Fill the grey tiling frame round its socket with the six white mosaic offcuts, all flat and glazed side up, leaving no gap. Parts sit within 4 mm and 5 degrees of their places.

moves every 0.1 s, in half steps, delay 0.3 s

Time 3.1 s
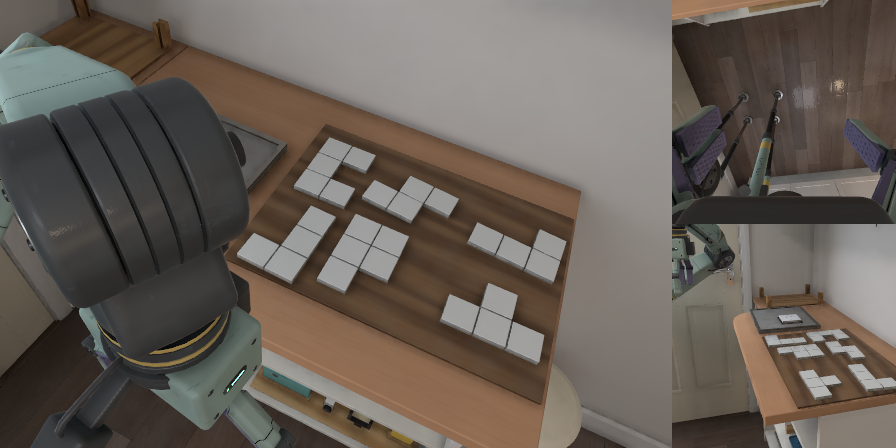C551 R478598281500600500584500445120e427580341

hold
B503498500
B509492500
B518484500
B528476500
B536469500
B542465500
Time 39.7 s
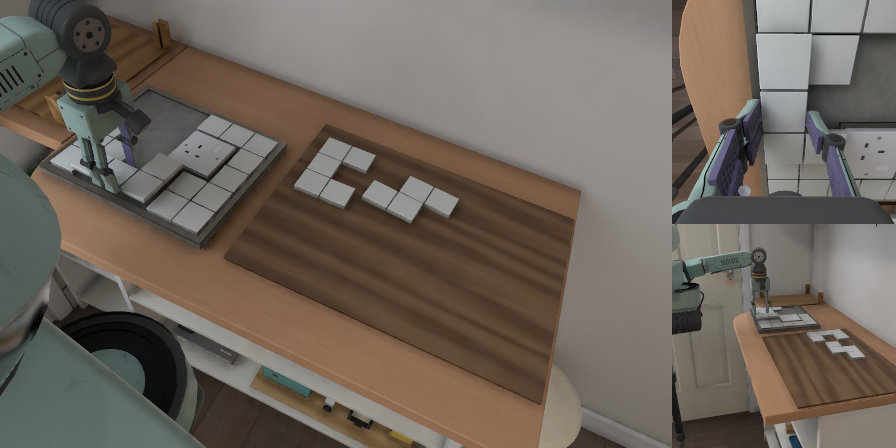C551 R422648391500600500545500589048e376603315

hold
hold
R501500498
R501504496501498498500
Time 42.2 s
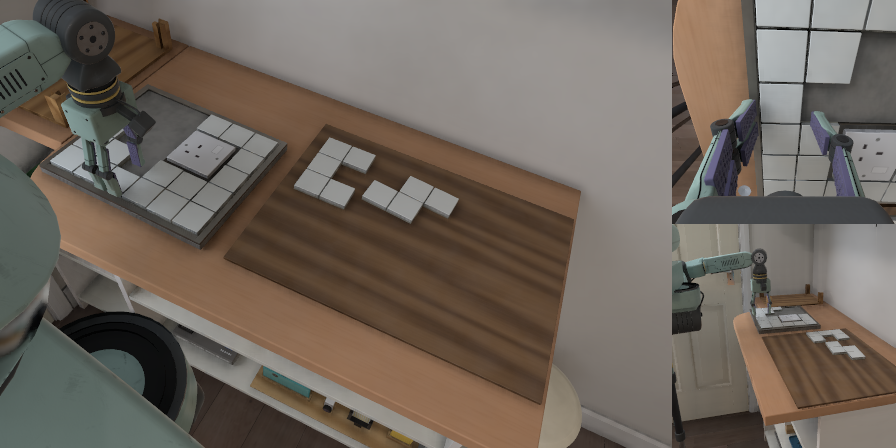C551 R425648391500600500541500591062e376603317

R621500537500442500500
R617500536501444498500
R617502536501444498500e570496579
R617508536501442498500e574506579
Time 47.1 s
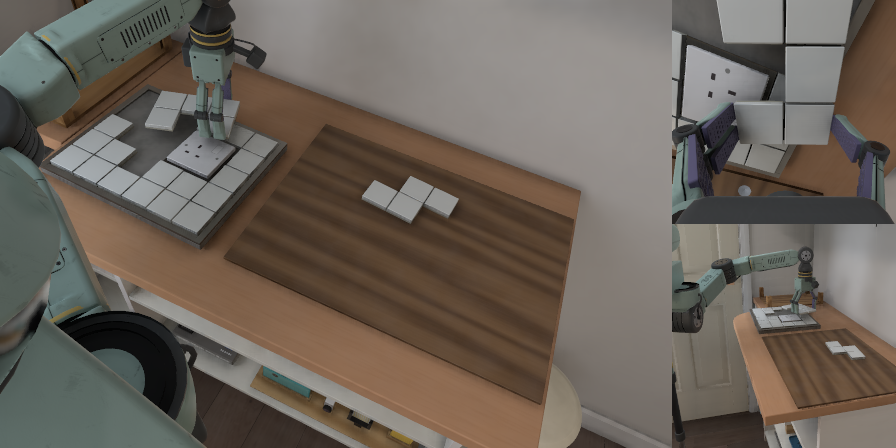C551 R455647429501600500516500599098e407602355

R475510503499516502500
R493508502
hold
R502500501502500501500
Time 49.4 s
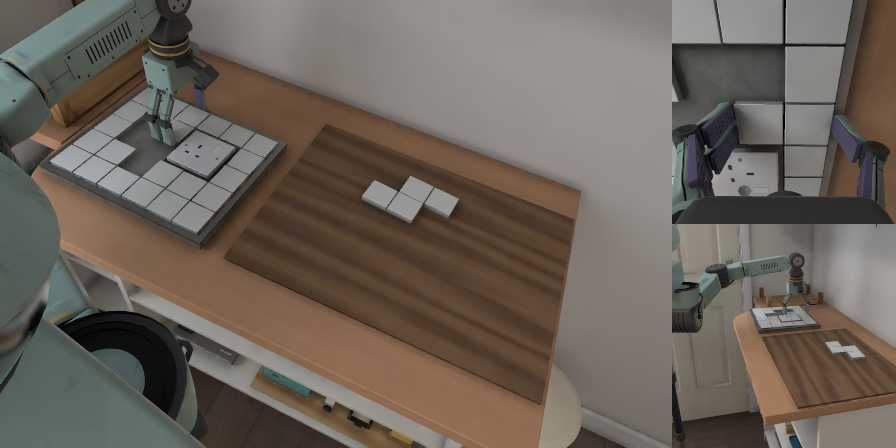C551 R440655431500600500545500589098e399608351

R500494500
R500486500
R510478496500506500507
R529472488500514500500
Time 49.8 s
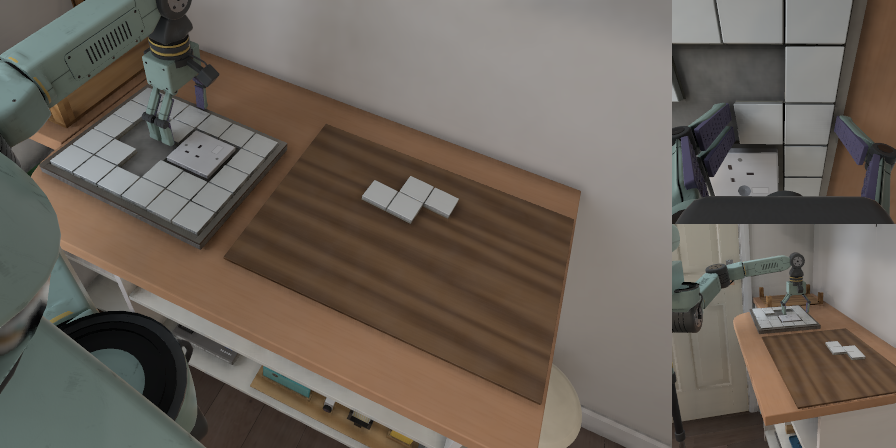C551 R440655431500600500545500589105e400608351

R558474478500528500500
R588482468500542500500
R609492459500552500500
R617498454500556500500
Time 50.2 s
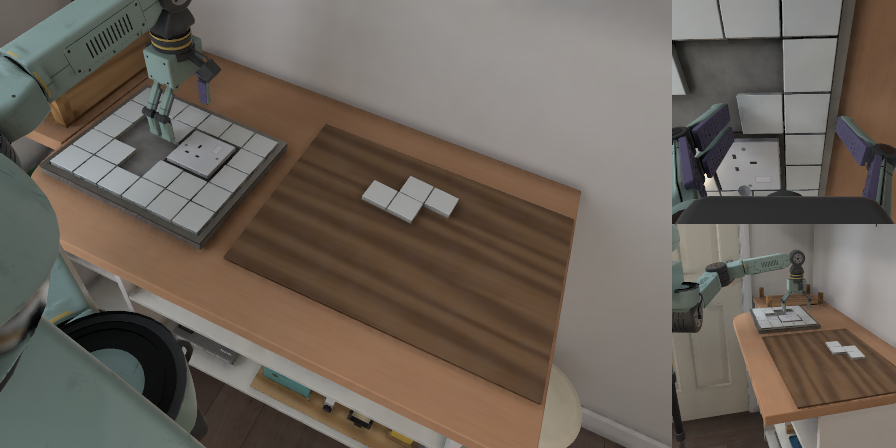C551 R442651430500600500549500587110e400606352

R625500451498560499500
R624500452498560499500
R622502453498558499500
R620502453500558500500
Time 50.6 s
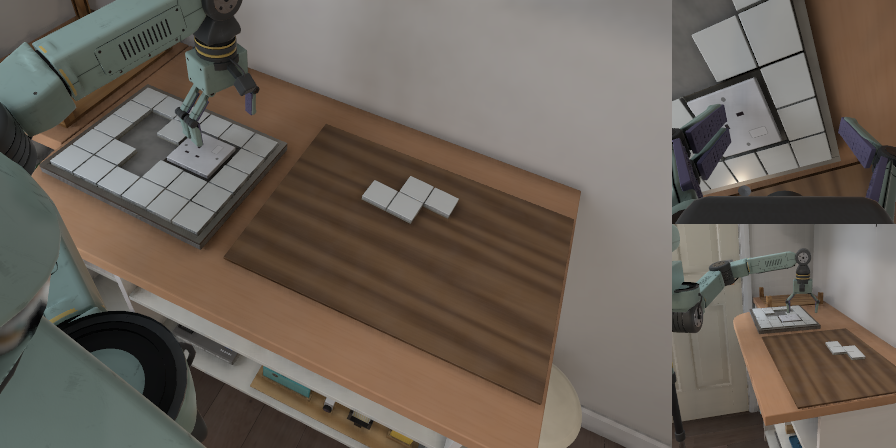C551 R463648422500600500576500565112e405604355

R622500452501558498500
R622498453499558497500
R620502453498558499500
R619510455500558500500
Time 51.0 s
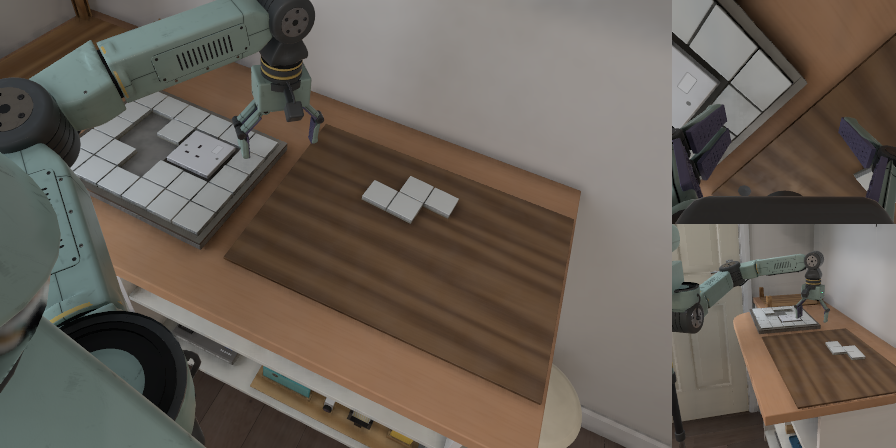C551 R489649412499600500596501527112e416604362

R619514455501558498500
R615516455501556498500
R597516461501546498500
R571514472500534500500
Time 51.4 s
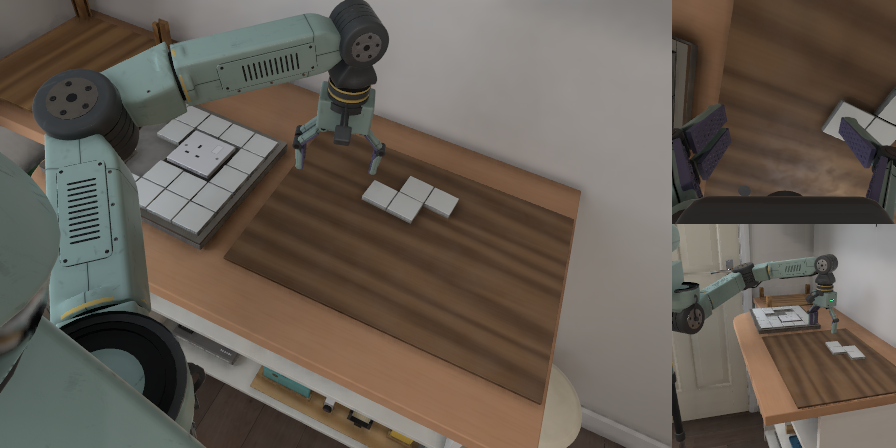C551 R514649402499600500599501484112e432605369

R543512485498520499500
R517510494499508497500
R503508497501502498500
hold
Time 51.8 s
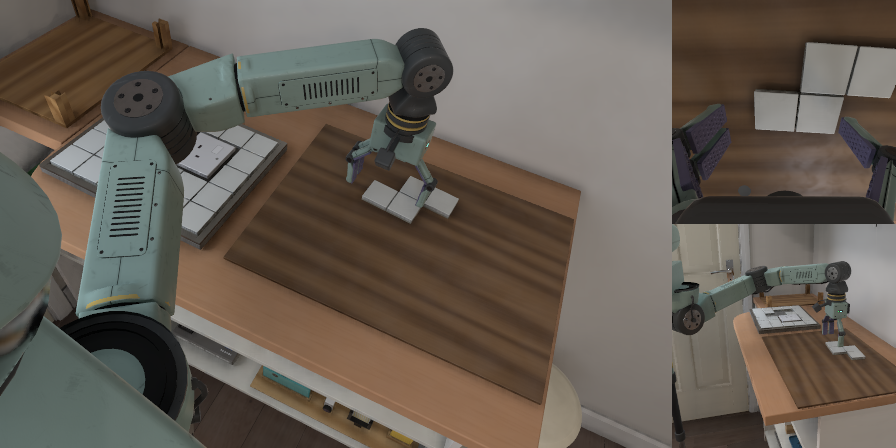C551 R535653393499600500588501452112e449607373

hold
R499500502
hold
hold
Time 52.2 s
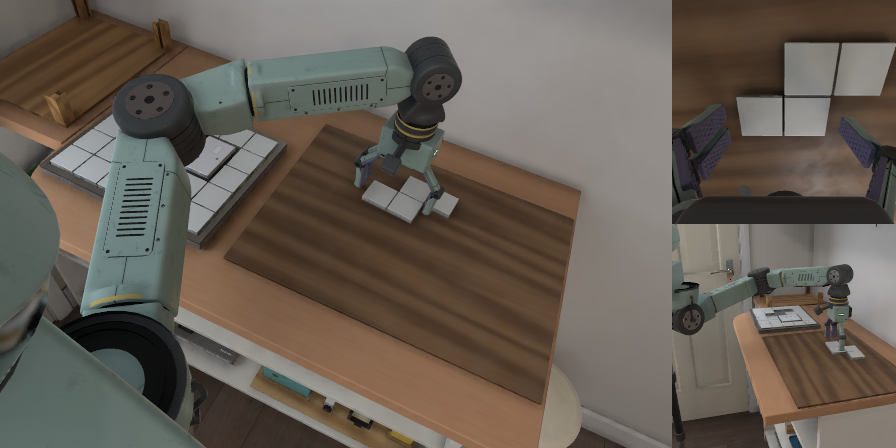C551 R537654392500600500586500448112e450608373

R500506500
R500512500500500500493
R502512501
R502510501
R500506500
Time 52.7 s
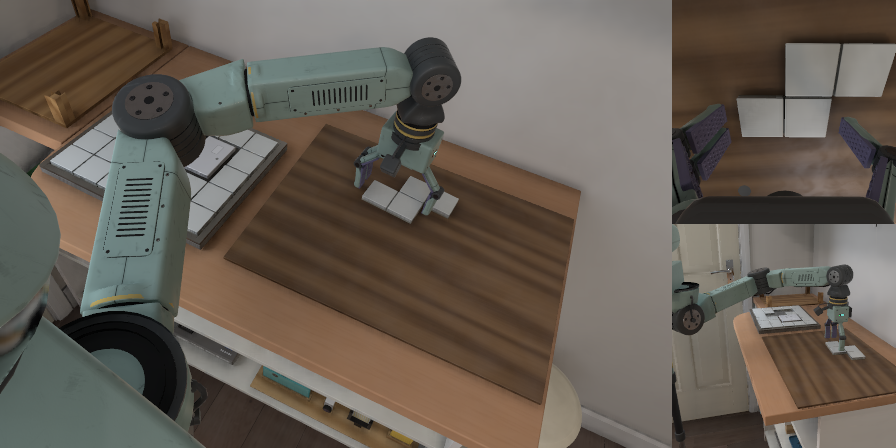C551 R537655393500600500586500449112e450608373

hold
R500502500
R500502500500500500483
hold
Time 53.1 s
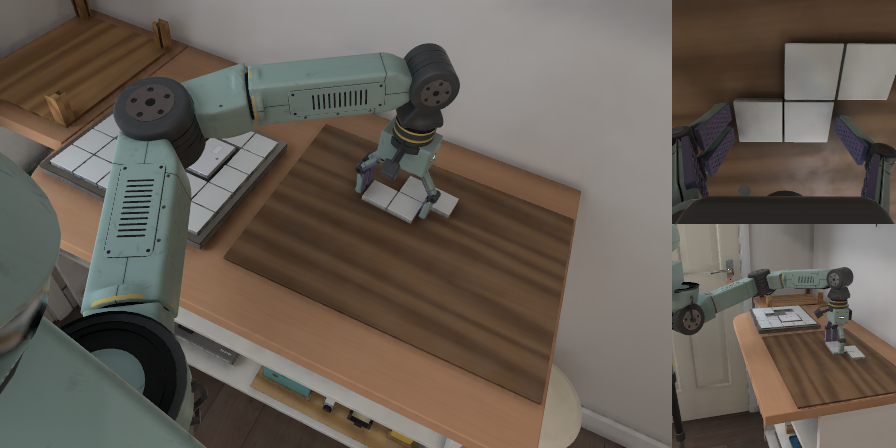C551 R537657393500600500586500449105e450609373

hold
hold
hold
hold
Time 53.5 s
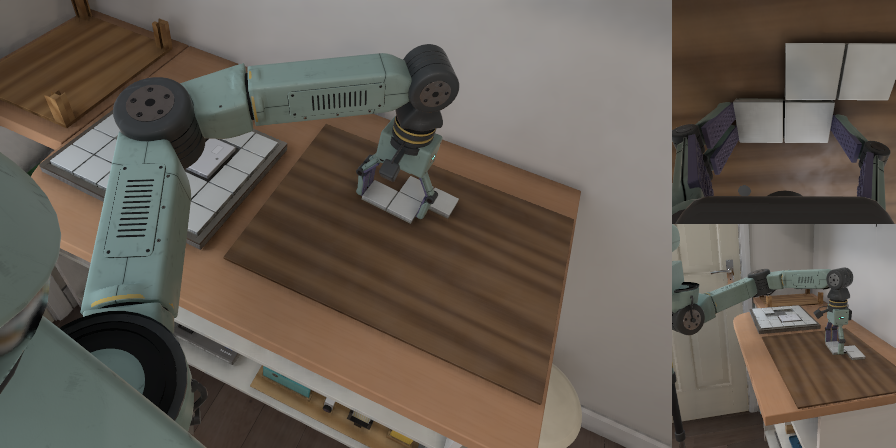C551 R537657393500600500586500449099e450609373

hold
hold
R500490500
R497480501
R480472503500492500500
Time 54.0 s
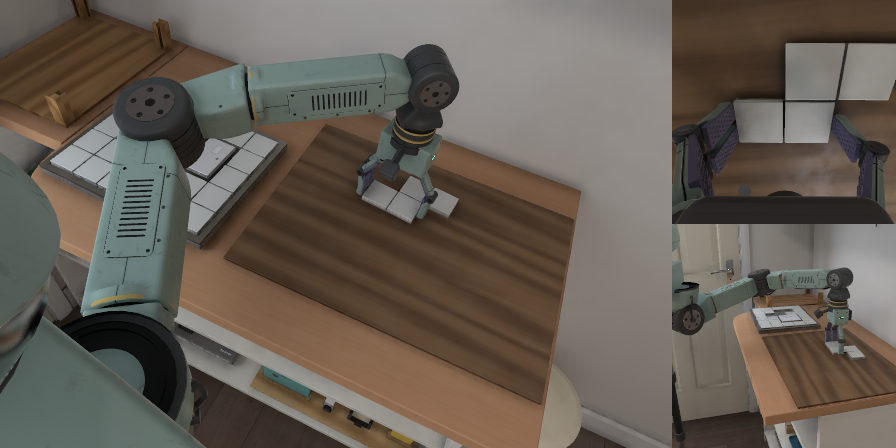C551 R537657393500600500586500449098e450609373

R454470508500480500500
R418468513501464498500
R391470515499452497500
R372476518498444499500
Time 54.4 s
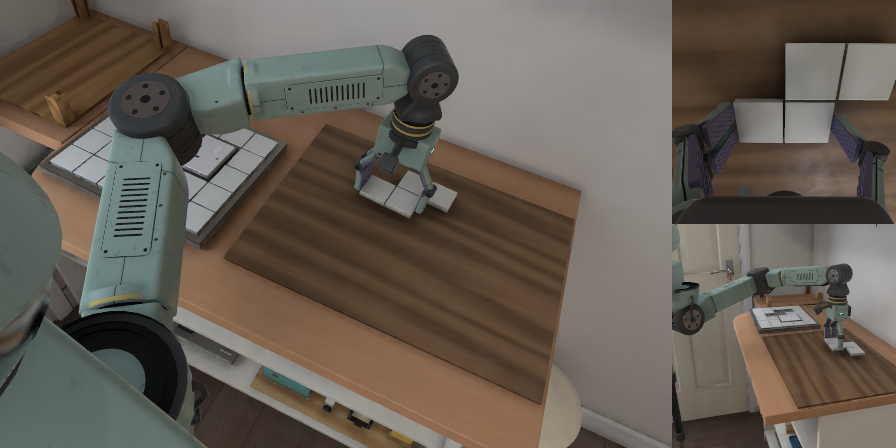C551 R534653393499600500588501452098e449608373

R365480520497442501500
R363488519499440502500
R363494519500440500500
R363498519500440500500
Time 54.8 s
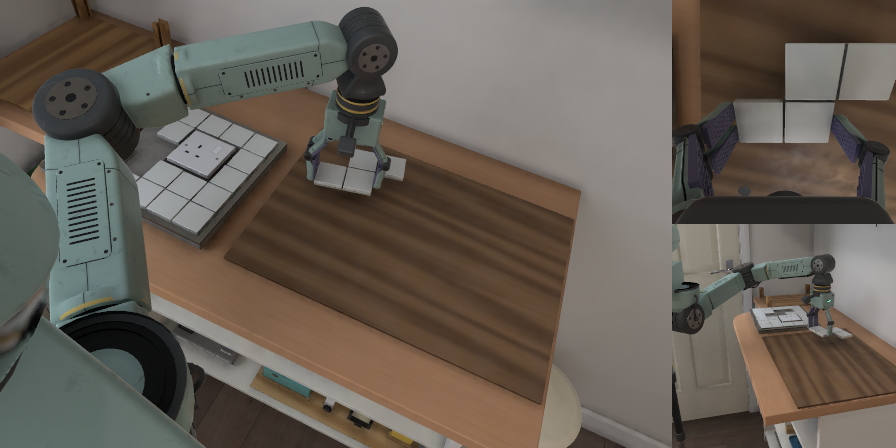C551 R511648397501600500599499485098e430605368

R363498521499440502500
R363498519499440502500
R363500519500440500500
R365502520500442500500
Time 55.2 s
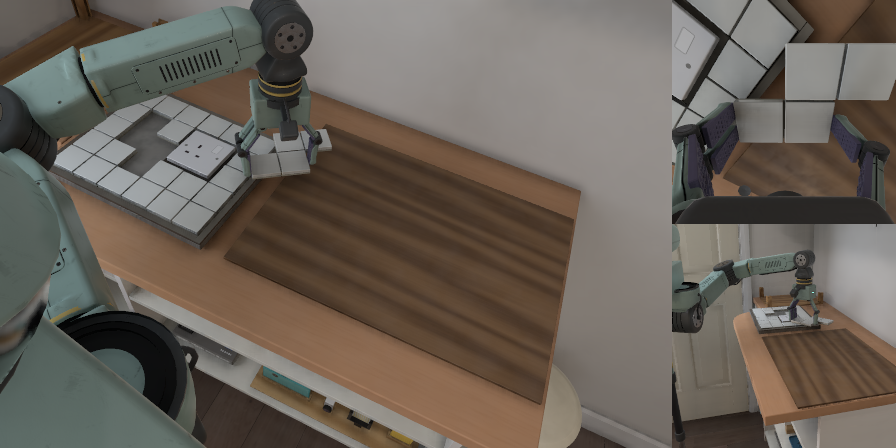C551 R487646400501600500597499523098e408604357

R365504520499442502500
R370508518499444502500
R377512518500446500500
R404514514500460500500
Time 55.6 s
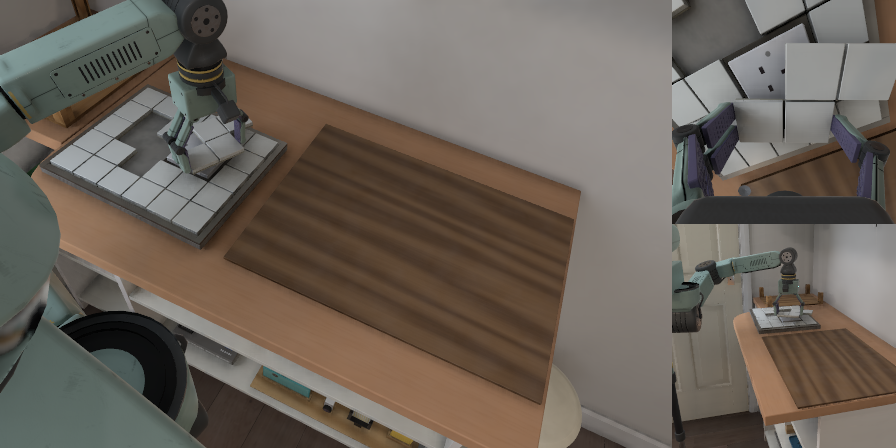C551 R454647405501600500575499566098e393604344

R439514508501474503500
R468512505501486503500
R490508503
hold
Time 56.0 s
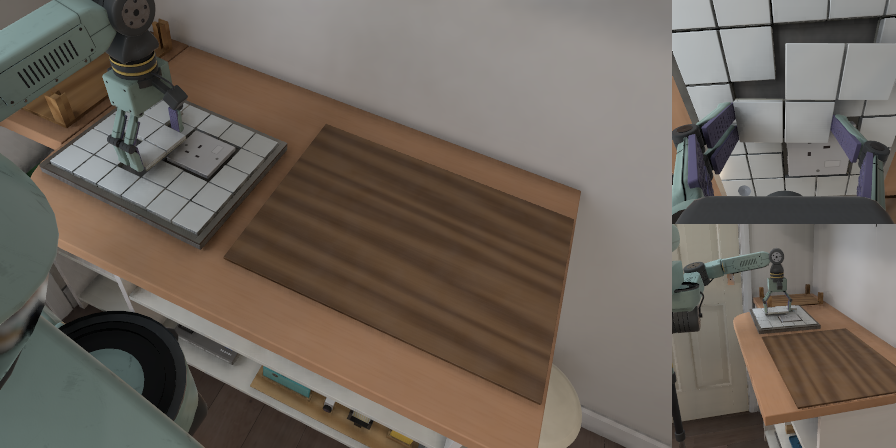C551 R433649408501600499550500586098e385606334

hold
hold
hold
R501500498
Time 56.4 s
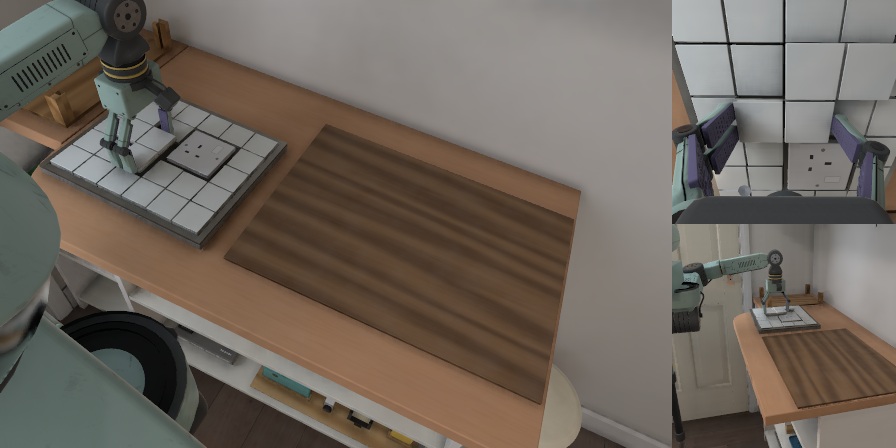C551 R429651409500600500545500589098e383607332

R501504498
R501506498
R500508500
R500508500
R500508500
R500506500
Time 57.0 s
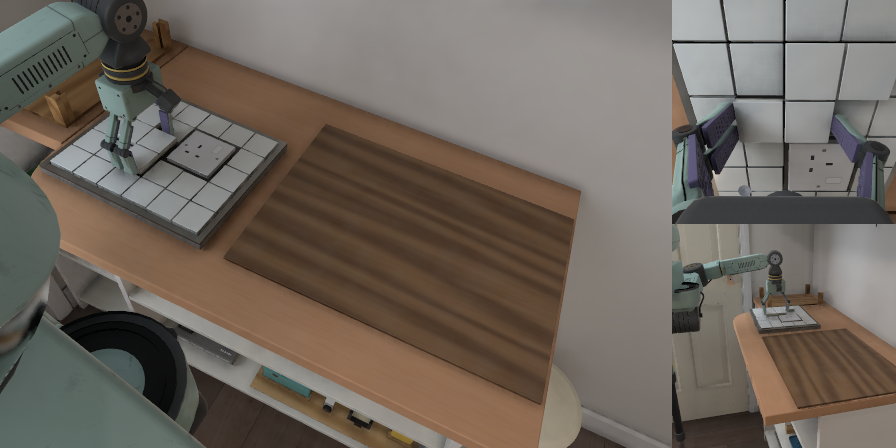C551 R429652408500600500545500589098e383607332

hold
hold
hold
R500500500500500500510
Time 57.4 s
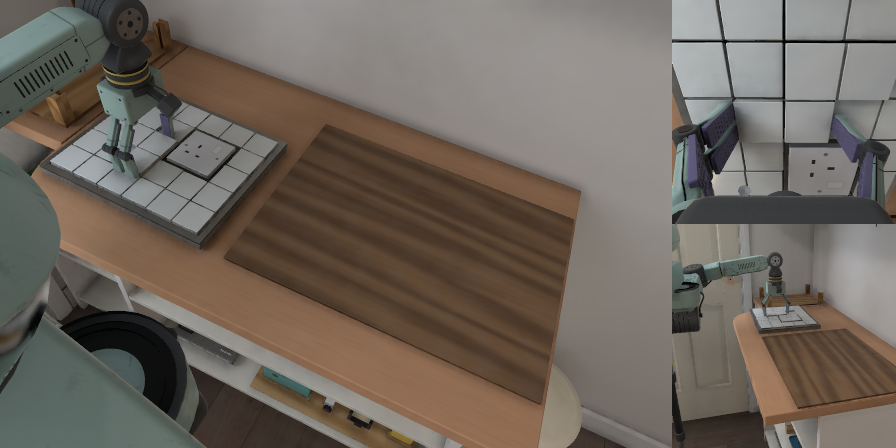C551 R429654408500600500545500589098e383608332

R500500500500500500507
hold
hold
R500496500
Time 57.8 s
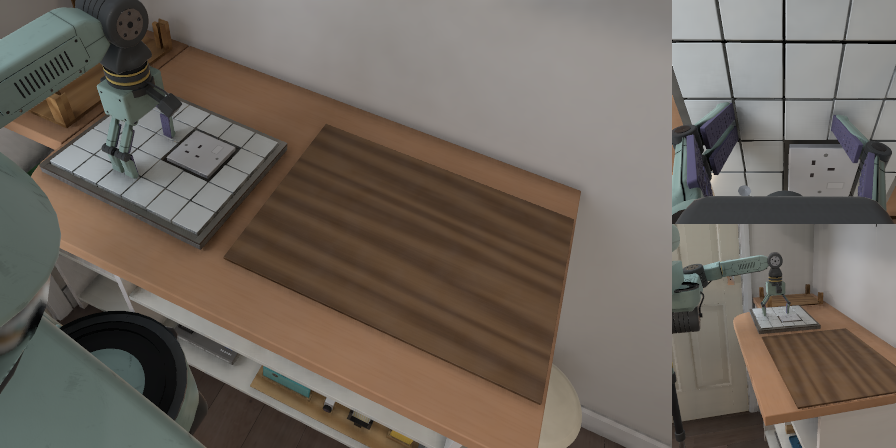C551 R429654408500600500545500589103e383608332

R500486500
R503474493500500500514
R509464482
R521456463
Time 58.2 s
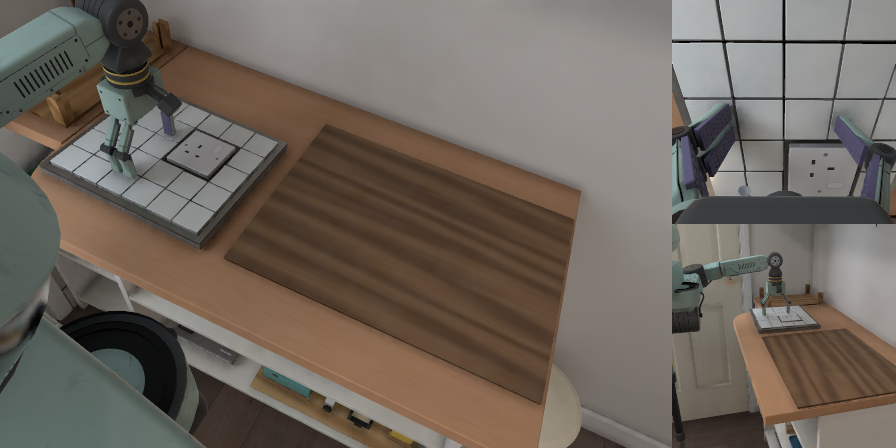C551 R429653408500600500545500589105e383608332

R532450442
R541452424
R547454413
R547460413
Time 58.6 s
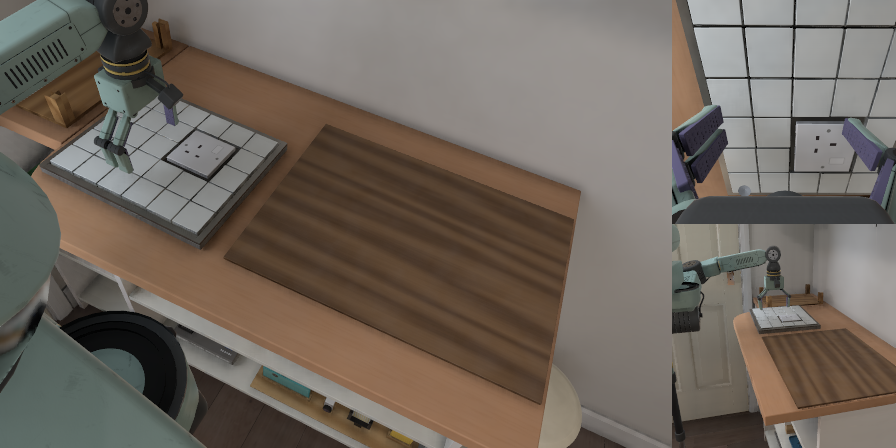C551 R432645403500600500545500589119e383604330

R543470418
R534480436
R523488458
R513494477498500499500
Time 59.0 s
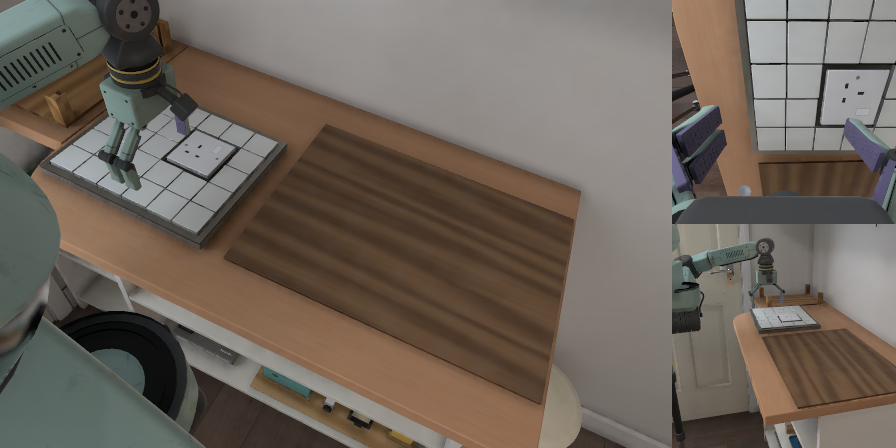C551 R442636386500600501545499589119e381599323

R504498491
hold
hold
hold
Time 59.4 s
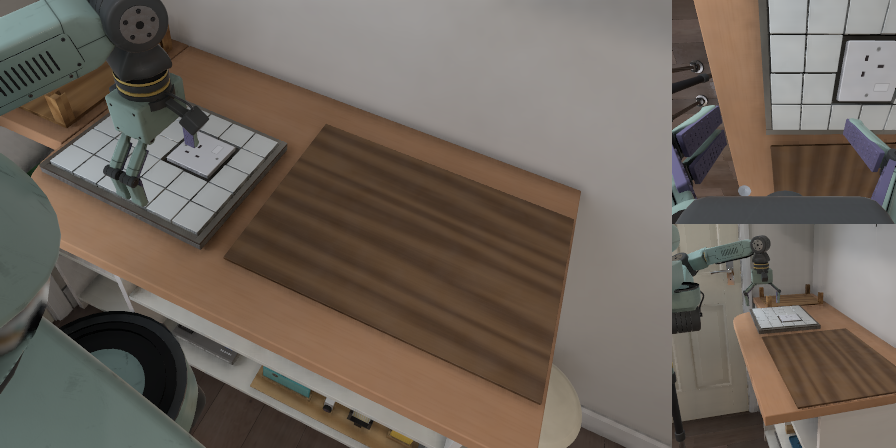C551 R446634377500600501545500589119e380596320

hold
hold
hold
hold
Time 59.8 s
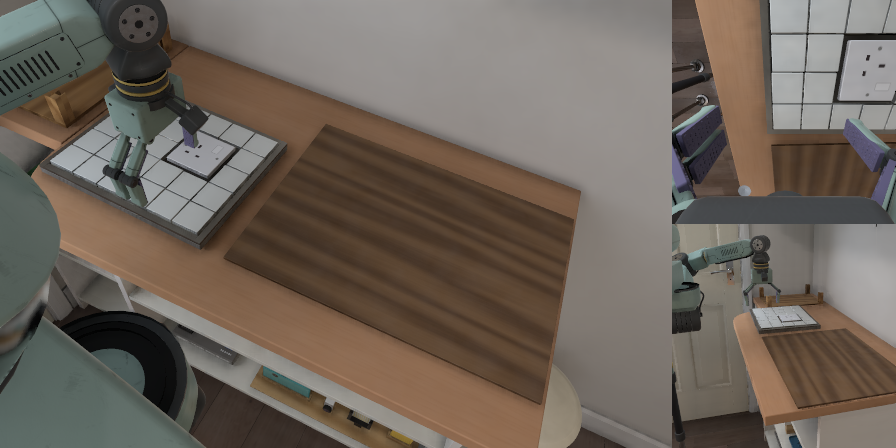C551 R446634377500600500545500589119e380596320

hold
hold
hold
hold
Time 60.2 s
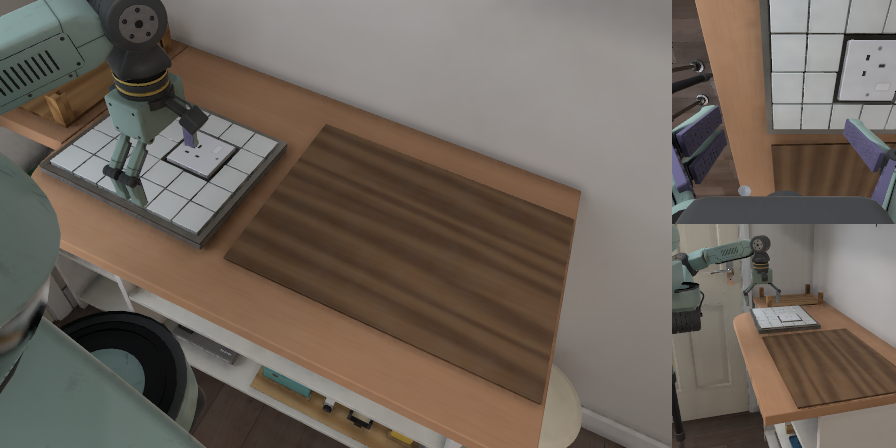C551 R446634377500600500545500589119e380596320

done
